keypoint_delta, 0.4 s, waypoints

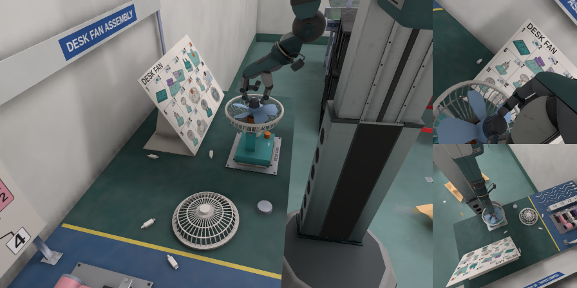R 98 405 701, -1 100 0, -95 -1 31, 17, tips 13 25 125, 18 69 126, 6 43 70. Base. Camera 608, -2 63 78, 100 4 0

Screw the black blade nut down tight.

R500500500484500505516500495t491513499i511487498m500500500 B500500500
